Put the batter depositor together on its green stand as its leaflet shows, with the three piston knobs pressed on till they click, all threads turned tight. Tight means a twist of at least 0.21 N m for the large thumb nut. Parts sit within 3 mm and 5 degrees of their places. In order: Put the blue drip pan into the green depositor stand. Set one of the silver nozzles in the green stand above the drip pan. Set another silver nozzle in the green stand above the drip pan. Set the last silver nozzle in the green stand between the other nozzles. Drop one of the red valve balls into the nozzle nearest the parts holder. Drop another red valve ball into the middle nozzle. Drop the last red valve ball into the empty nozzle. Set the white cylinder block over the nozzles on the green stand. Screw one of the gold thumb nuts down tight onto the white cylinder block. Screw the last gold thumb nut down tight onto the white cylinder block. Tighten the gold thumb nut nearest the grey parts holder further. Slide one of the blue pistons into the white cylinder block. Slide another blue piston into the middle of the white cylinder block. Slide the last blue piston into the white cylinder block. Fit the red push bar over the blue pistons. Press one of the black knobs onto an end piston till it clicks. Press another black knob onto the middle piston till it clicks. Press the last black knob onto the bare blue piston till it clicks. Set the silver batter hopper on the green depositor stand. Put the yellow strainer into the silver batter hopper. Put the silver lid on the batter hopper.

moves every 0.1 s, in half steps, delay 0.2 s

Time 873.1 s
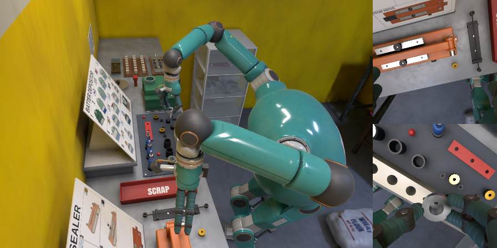C538 R492665497500600499432501574026t500479645i512523647m488521646e539601556 L507635352500600500507500600126t500575645i512426647m488426647e577599341

R494470623503556500500e550502560
R494474623503556500500t500513495i500488496m500491497e547508554
R495478624501556499500t500514495m500490497e546510550
R495484624500552500500e543512544
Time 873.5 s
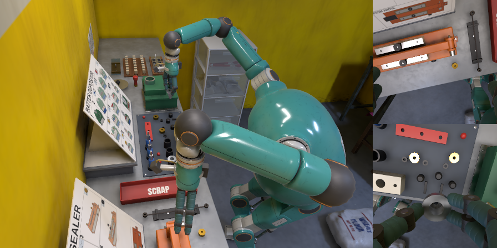C538 R490657527500600500474500596026t500479645i512523647m488521646e550602570 L507636352500600500507500600126t500575645i512426647m488426647e577599341

R495494622501548501500e537516540
R495508613503542500500e530518532
R496518599501536499500
R497530573501526499500
